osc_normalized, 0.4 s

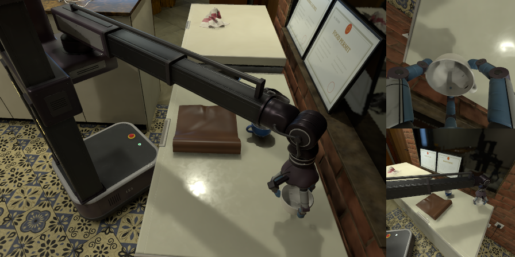R 195 -1024 90, 3 -17 -98, 67 73 -11, 76, tips 0 -48 146, 39 23 147, -39 23 147. Camera -284 -1135 732, 48 55 -68, 76 -66 0

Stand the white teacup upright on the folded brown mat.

[-0.003, 0.002, 0.156, 0.015, 0.002, 0.000, 0.13, 0.000, 0.000, 0.000, 0.000, 0.000, 0.000, 0.000, 0.000, 0.000]
